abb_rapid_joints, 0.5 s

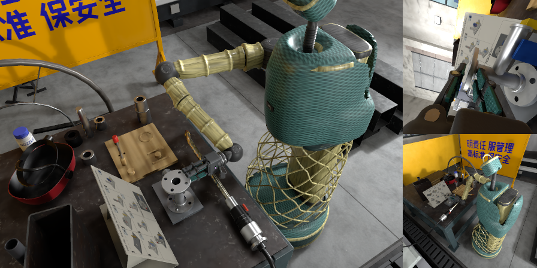R joints 92 12 59 124 -13 104 26, 658 144 163, 98 19 4, 4 2 -100, 27. Torso joints 607. Base. Camera 852 954 1226, -22 -67 -71, -93 37 -6
MoveAbsJ [91.6,12.3,59.5,124.4,-12.7,104.3,26.3], vmax, fine, tool0;
g_MoveTo 27.1;
Set_torso [607.2];
Set_base [0.0,0.0,0.0];

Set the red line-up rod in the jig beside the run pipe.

MoveAbsJ [94.5,13.0,64.2,130.5,-6.6,106.7,23.2], vmax, fine, tool0;
g_MoveTo 44.3;
